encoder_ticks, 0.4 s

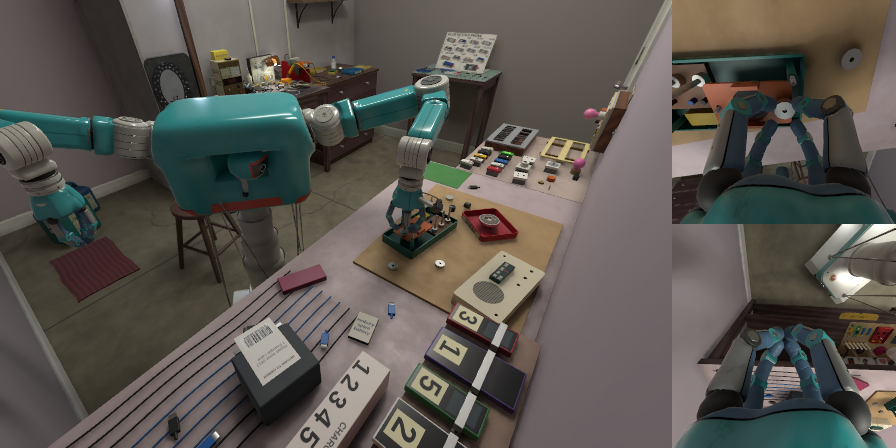R joints 105 90 -84 124 113 -88 -33, 369 -318 177, 0 1 -100, 3 100 1, 5, tips 0 -9 124, 9 0 124, 0 9 123, -9 0 123. L joints 64 103 -63 123 -80 78 19, 356 431 78, 0 0 -100, 95 -31 1, 27, tips 0 21 122, 20 0 123, 0 -20 122, -20 0 123. Torso joints 339. Base. Camera 984 138 598, -79 13 -60, 18 98 -2
3247,3068,1097,3458,3331,1047,1670,5,0,-9,124,9,0,124,0,9,123,-9,0,123,2779,3219,1334,3448,1143,2940,2259,27,0,21,122,20,0,123,0,-20,122,-20,0,123,339,0,0,2048

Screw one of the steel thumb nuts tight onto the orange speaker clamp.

3247,3068,1097,3458,3331,1047,1670,4,0,-9,123,10,0,123,0,9,123,-9,0,123,2782,3218,1339,3447,1147,2946,2341,32,0,23,123,22,0,123,0,-23,123,-23,0,123,339,0,0,2048
